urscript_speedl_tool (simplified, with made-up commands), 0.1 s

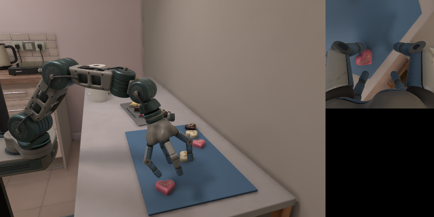R 42 419 590, 39 90 -21, 20 -31 -93, 96, tips 0 -57 158, 57 0 157, 0 57 157, -57 0 158. Base. Camera 517, 0 35 94, 100 -1 0

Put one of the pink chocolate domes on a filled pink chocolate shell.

speedl(in_tool([-0.025, 0.001, 0.078, -0.08, -0.10, 0.27]), a=5)
rq_move(102)
set_thumb([0.000, 0.000, 0.000])
set_index([0.000, 0.000, 0.000])
set_middle([0.000, 0.000, 0.000])
set_ring([0.000, 0.000, 0.000])
set_base([0.000, 0.000, 0.00])
